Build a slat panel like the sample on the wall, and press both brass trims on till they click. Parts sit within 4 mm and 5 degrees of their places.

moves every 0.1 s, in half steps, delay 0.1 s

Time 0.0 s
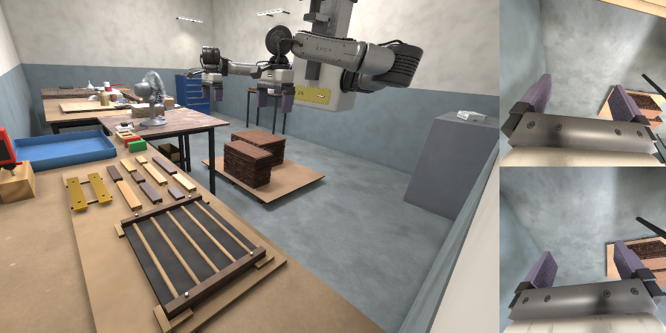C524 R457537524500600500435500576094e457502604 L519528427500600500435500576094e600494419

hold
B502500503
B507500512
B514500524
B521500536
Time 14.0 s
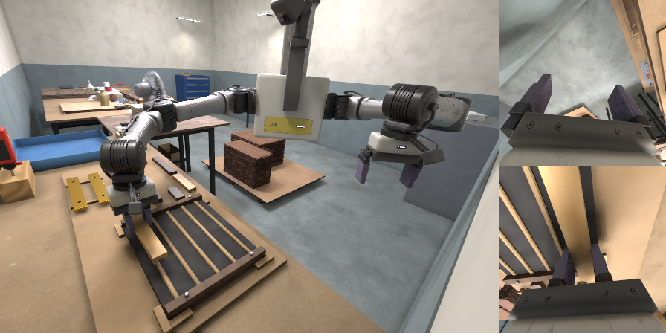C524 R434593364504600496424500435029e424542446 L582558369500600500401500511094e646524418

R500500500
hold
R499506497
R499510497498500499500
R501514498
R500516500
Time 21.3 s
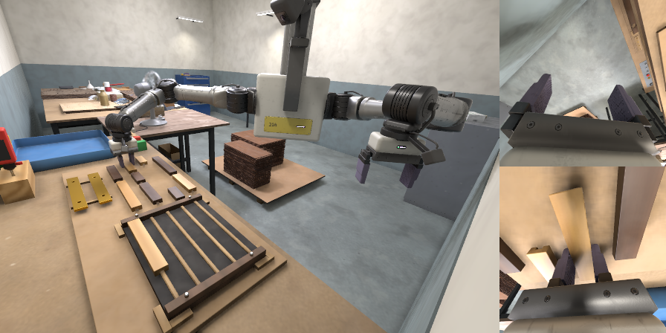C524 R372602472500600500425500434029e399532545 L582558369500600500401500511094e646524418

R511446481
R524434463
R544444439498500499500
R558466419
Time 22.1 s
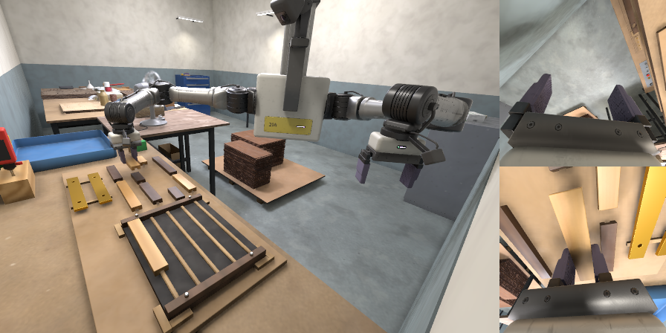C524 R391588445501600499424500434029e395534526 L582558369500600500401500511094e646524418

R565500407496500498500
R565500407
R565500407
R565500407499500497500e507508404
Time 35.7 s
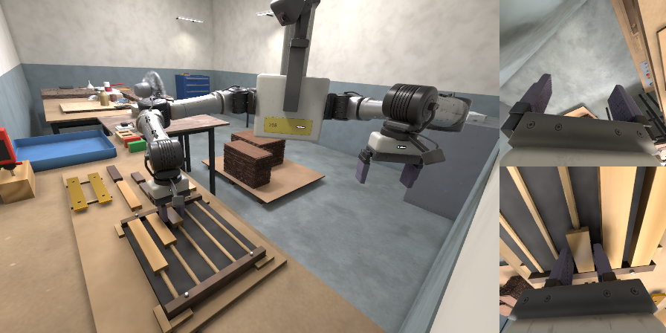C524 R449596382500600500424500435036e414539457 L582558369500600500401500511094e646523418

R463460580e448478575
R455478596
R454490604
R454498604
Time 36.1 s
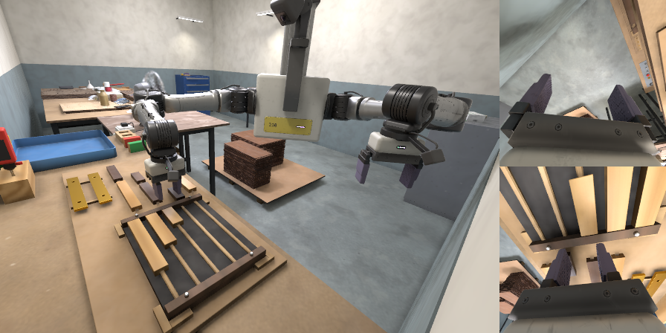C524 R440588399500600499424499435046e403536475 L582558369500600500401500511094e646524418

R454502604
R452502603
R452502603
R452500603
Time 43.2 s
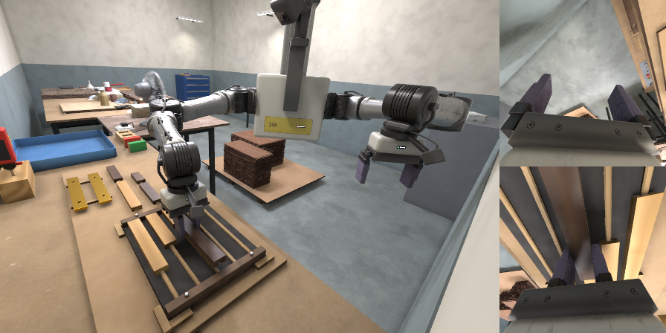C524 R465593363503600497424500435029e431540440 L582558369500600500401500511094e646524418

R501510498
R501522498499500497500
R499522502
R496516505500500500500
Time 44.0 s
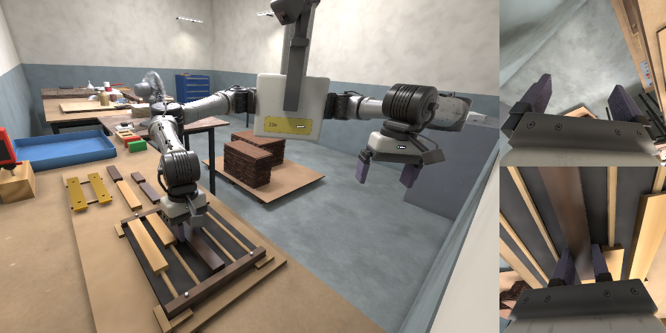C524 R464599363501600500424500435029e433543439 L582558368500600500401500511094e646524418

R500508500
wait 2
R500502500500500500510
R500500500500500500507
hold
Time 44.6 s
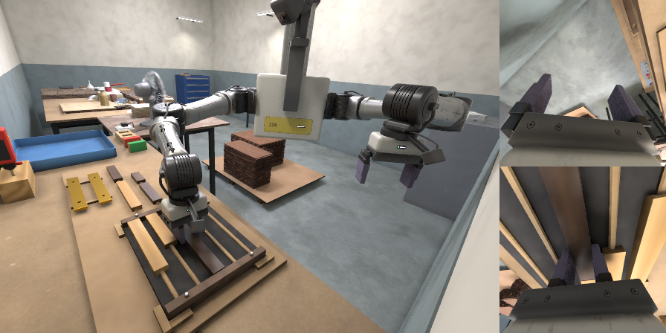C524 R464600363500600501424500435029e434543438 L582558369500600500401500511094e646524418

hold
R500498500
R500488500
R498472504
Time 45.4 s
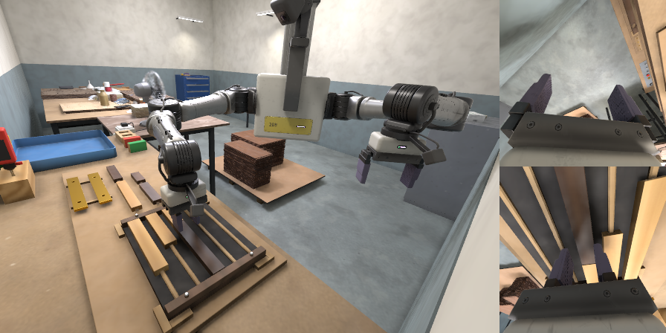C524 R462590370500600500424500435036e424538445 L582558368500600500401500511094e646524418

R466490601
R468496602
R468500602
R467502604500498500500
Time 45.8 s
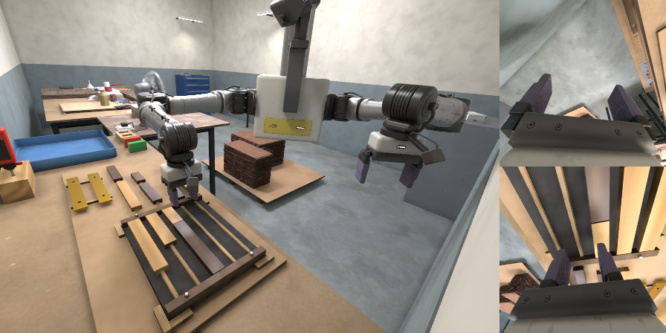C524 R455588391500600500424500435046e410537462 L582558369500600500401500511094e646524418

R466502606e450496589
R467502604e456494590
R468502602e458492595
R468504602
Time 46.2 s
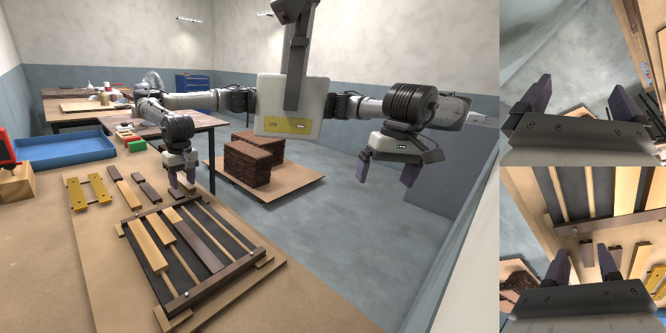C524 R448588413500600499424499435046e400536482 L582558369500600500401500511094e646524418

R465506603
R468514598
R474526580
R481532560
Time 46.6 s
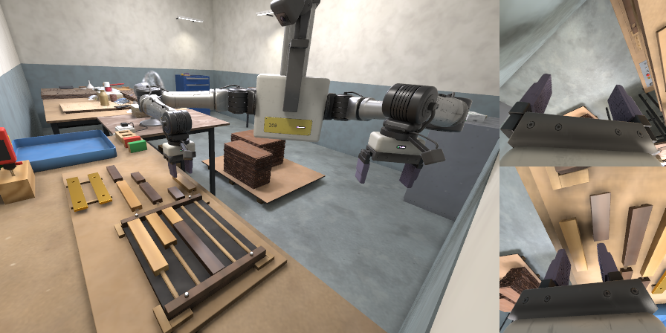C524 R441591436500600500424500435046e395537503 L582558369500600500401500511094e646524418

R489530533
R496524514
hold
R500504500
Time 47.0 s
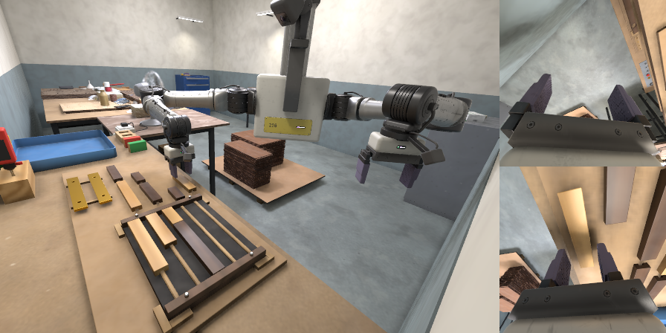C524 R440596440500600500424500435046e394537507 L582558369500600500401500511094e646524418

hold
hold
R500516500
R500532500
R500536500
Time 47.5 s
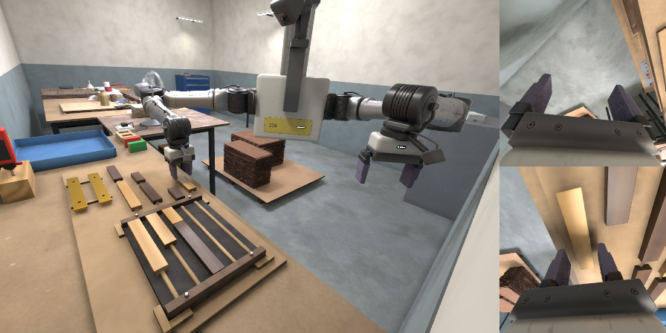C524 R439598440500600500424500435046e394538507 L582558369500600500401500511094e646524418

R500528500
R500514500500498500500
R500504500
hold
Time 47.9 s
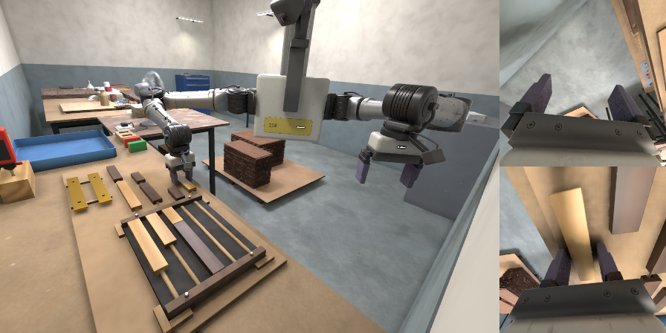C524 R439603440500600500425500434046e394539506 L582558369500600500401500511094e646524418

R502500501500500500460
R502500501500500500460
R500500500500500500460
R500500500500500500460
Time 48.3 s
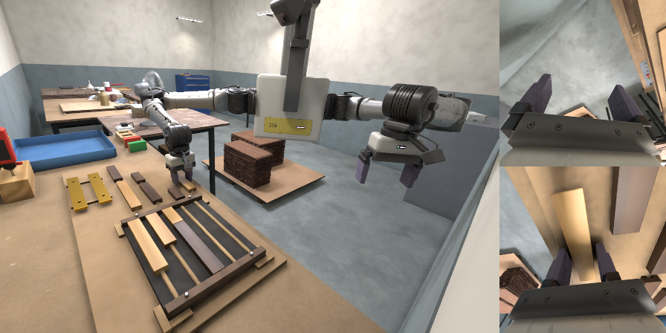C524 R440603440500600500425500434030e394539506 L582558369500600500401500511094e646524418

R500500500500500500466
hold
hold
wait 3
R500486500
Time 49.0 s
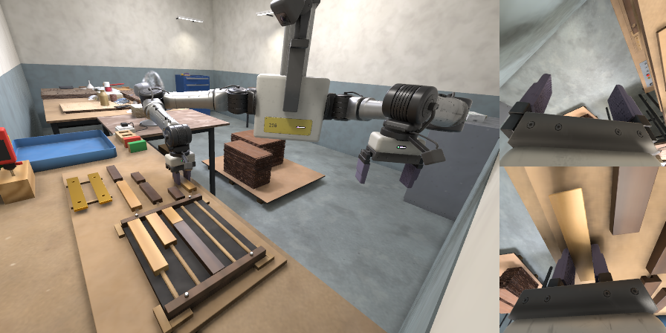C524 R440603440500600500425500434029e394539506 L582558369500600500401500511094e646524418

R501470498
R506446483
R512434464
R523444436499502497500e507486437
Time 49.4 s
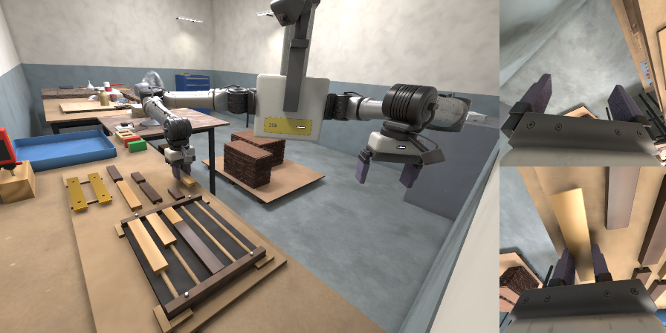C524 R441593437500600500425500434029e395537503 L582558369500600500401500511094e646524418

R531464413497502497500
R538482399495500497500
R541494398495500497500
R541498398
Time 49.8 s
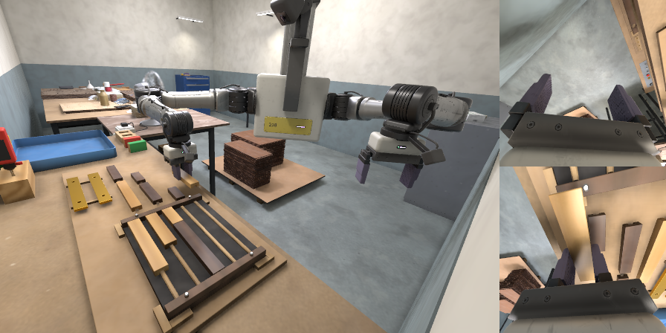C524 R449588414502600498424500435029e399536484 L582558369500600500401500511094e646524418

R538500399497500497500
R538502399495500496500e542502414
R536506402495502497500e543498421
R531512415
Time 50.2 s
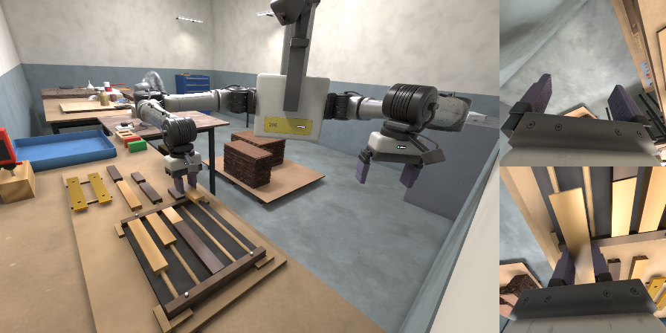C524 R457588396504600496424501435029e408537465 L582558368500600500401500511094e646524418

R524516434496500498500
R515518458
R507520481
R502514496
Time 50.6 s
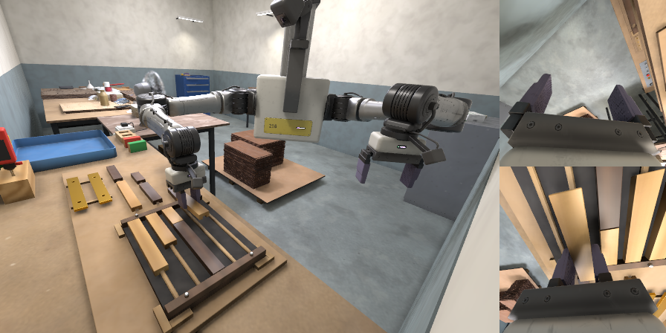C524 R460592386505600494424500435029e414539457 L582558368500600500401500511094e646524418

R500504500
hold
hold
R501504498
R501510498
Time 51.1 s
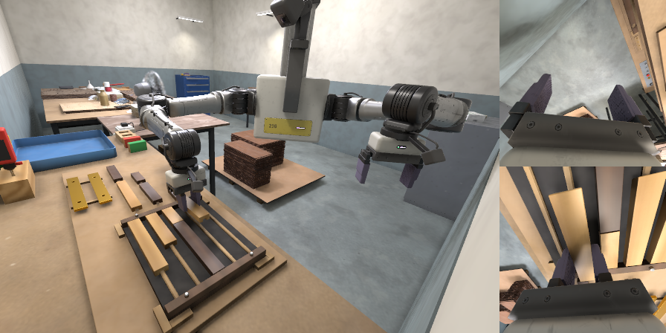C524 R460593385505600494424500435029e414539457 L582558369500600500401500511094e646524418

R501516498
R500516500
R497516501
R497514503
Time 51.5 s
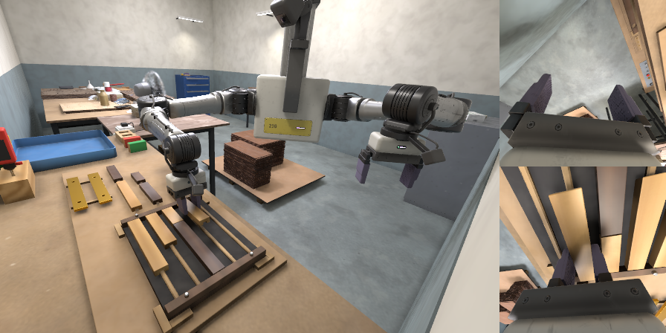C524 R461596385505600494424500435029e414541456 L582558369500600500401500511094e646524418

R497514503504500502500
R499514502508500506500
R500514500507500508500
R500512500506500507500
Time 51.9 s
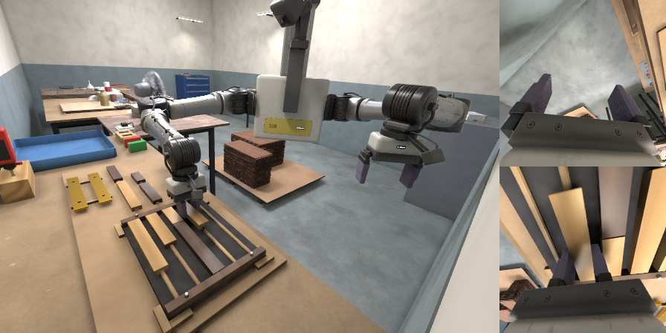C524 R460599386503600498424501435029e416542455 L582558369500600500401500511094e646524418

hold
R500502500502500501500
hold
hold
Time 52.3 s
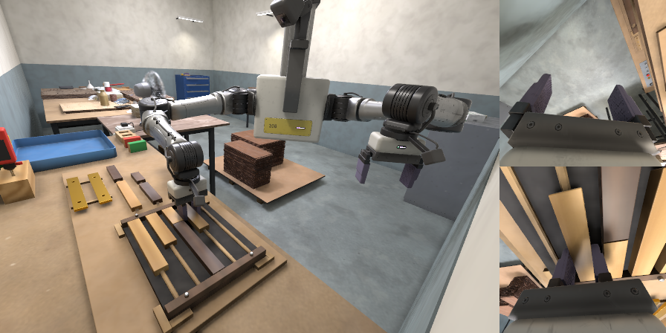C524 R460600386500600500424500435029e416542454 L582558369500600500401500511094e646524418

R500500500
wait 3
R500500500500500500510
R500500500500500500507
hold
hold
R500494500
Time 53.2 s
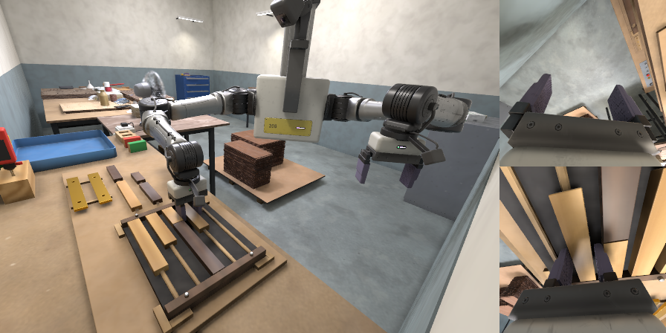C524 R460600386500600500424500435036e416542454 L582558369500600500401500511094e646524418

R500480500
R490464507
R468448522
R443448542500500500510
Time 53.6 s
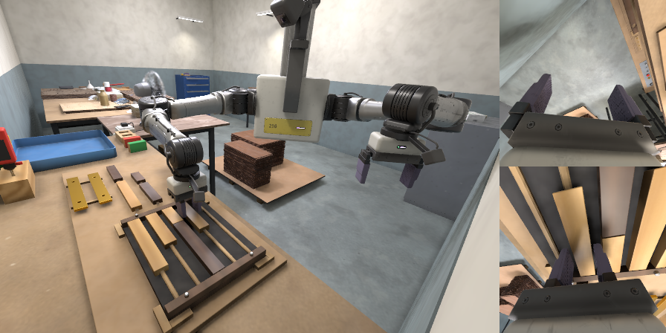C524 R459595387500600500424500435036e414539457 L582558368500600500401500511094e646524418

R423464557
R411484564
R406494569
R406500569e456492590
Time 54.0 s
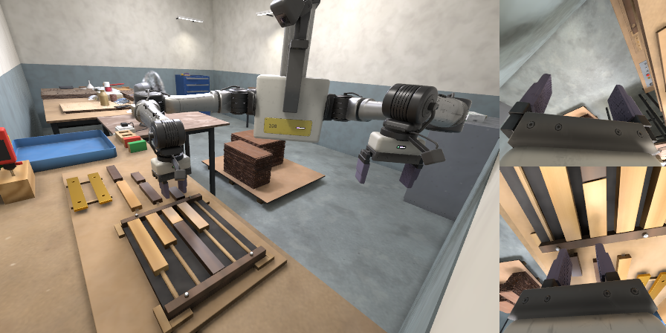C524 R442588399500600500424500435046e403537474 L582558369500600500401500511094e646524418

R407502567
R407500567500502500500
R406500569
R407500567
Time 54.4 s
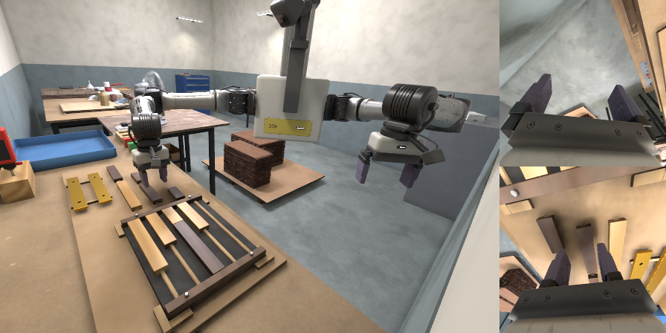C524 R422588414500600500424500435046e396537494 L582558369500600500401500511094e646524418

R407500567
R407500567
R406500569
R407500567
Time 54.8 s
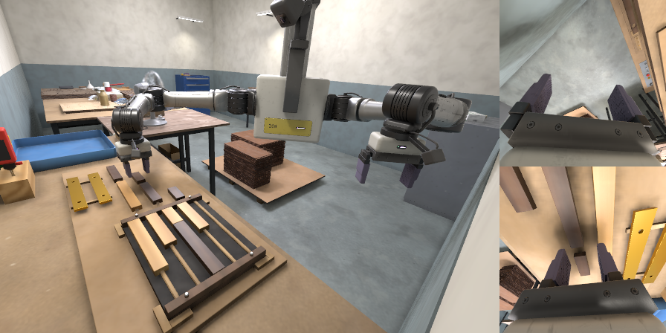C524 R402588428501600500424500436046e394537512 L582558369500600500401500511094e646524418

R407500567
R407502567
R409506568
R416514562
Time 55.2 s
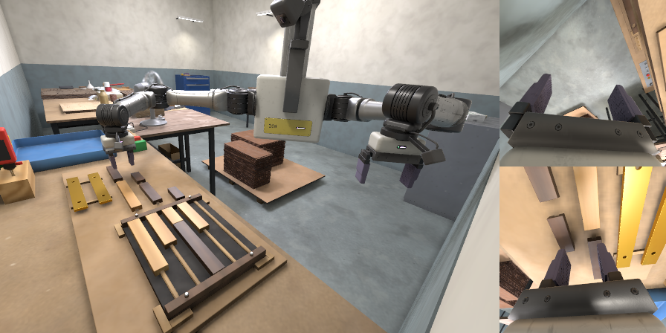C524 R380589445501600500424500436046e395536525 L582558369500600500401500511094e646524418

R427526552
R447534537
R473532520
R490522507
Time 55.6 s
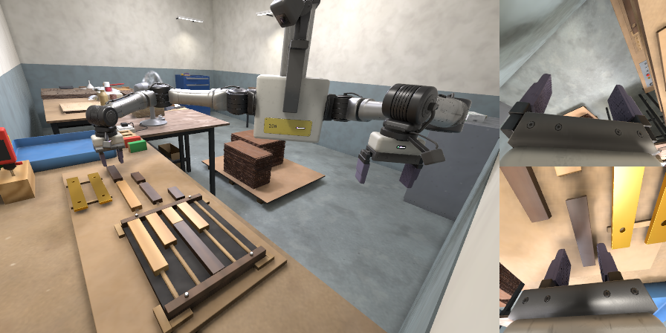C524 R368594453501600500423500436046e395536529 L582558369500600500401500511094e646524418

hold
R500502500
R500500500
hold
R500506500
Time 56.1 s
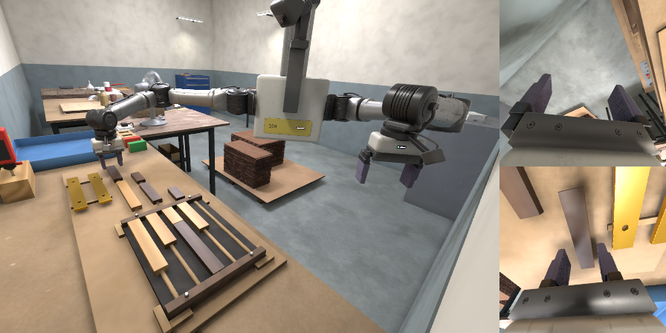C524 R368596453500600500424500436046e395536529 L582558369500600500401500511094e646524418

R501522498500502500500
R499532497
R498532499
R500524500
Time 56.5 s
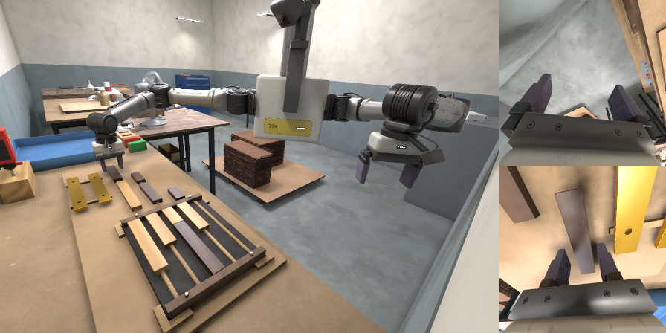C524 R368601453500600500423500436046e395536528 L582558369500600500401500511094e646524418

hold
R500502500
R500500500502500501460
R500500500502500501460
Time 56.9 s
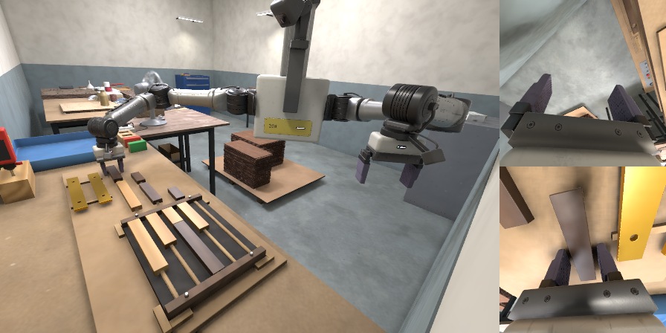C524 R368603453500600500423500436046e395536527 L582558369500600500401500511094e646524418

R500500500500500500460
hold
hold
R500500500500500500464
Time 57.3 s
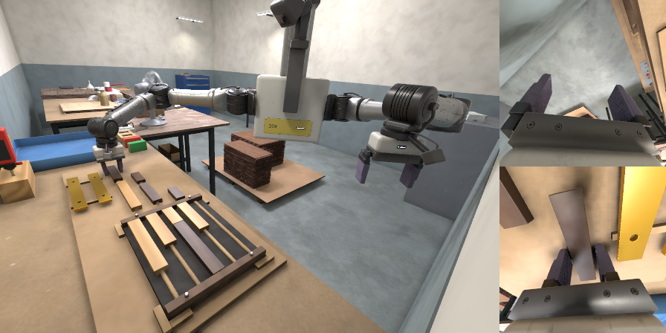C524 R368603453500600500423500436032e395536527 L582558369500600500401500511094e646524418

hold
hold
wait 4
R500484500
R503466497
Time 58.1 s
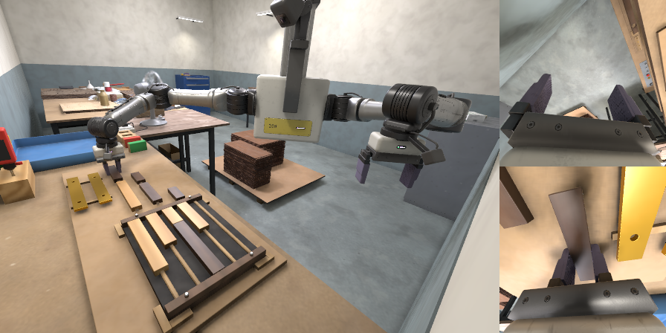C524 R368603453500600501423500436029e395536527 L582558369500600500401500511094e646524418

R516444485e500504504 Le502500501
R533432471
R558444450
R578468437498500499500
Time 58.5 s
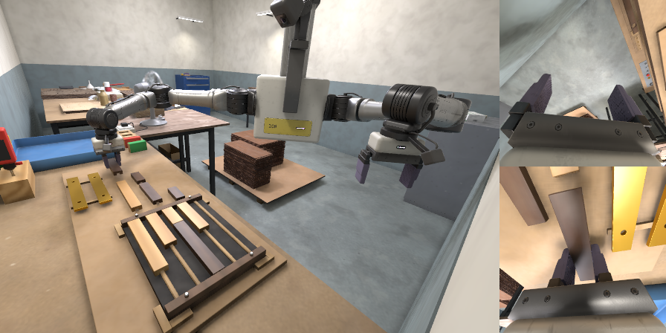C524 R373591449500600500423500436029e395536526 L582558369500600500401500511094e646524418

R588486428
R589496427499500497500
R589500427
R588500428
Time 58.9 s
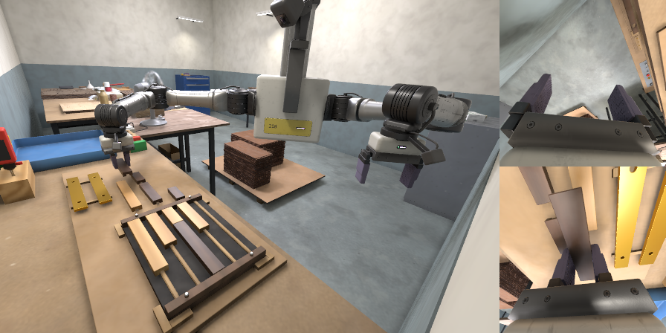C524 R394588432501600499423500436029e394537514 L582558369500600500401500511094e646524418

R588500428498500499500e503498427
R589500427496498498500e507496424
R589500427e510496421
R588502428499500497500e515500415
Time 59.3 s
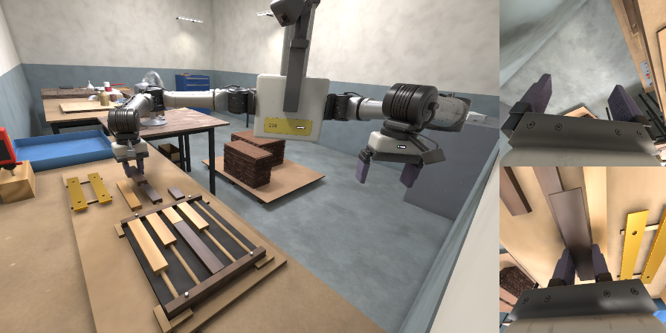C524 R412588416501600498423500436029e396536497 L582558369500600500401500511094e646524418

R588500428e522502415
R588500428498500499500e525498412
R588498428496500498500
R589498427
